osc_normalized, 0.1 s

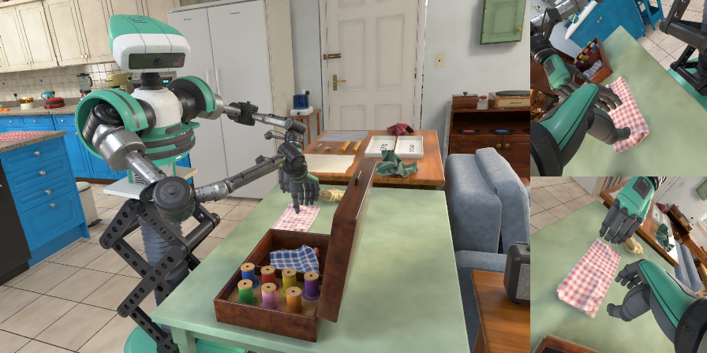R 492 43 97, -1 0 -100, 2 100 0, 47, tips 15 16 124, 21 78 126, 4 78 125, -13 78 122, -28 81 109. L 401 198 100, 2 0 -100, -3 100 -1, 47, tips 15 -16 124, 21 -78 126, 4 -78 125, -13 -79 121, -28 -81 109. Base. Camera 810 -987 564, -37 87 -32, 93 36 -9

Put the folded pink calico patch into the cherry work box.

[0.012, 0.056, -0.032, -0.009, 0.000, 0.004, 0.02, 0.000, 0.000, 0.000, 0.000, 0.000, 0.000, 0.000, 0.000, 0.000, 0.000, 0.000, 0.000, 0.000, 0.000, 0.000, -0.007, -0.055, -0.029, 0.000, 0.000, 0.000, 0.01, 0.000, 0.000, 0.000, 0.000, 0.000, 0.000, 0.000, 0.000, 0.000, 0.000, 0.000, 0.000, 0.000, 0.000, 0.000, 0.000, 0.000, 0.000]
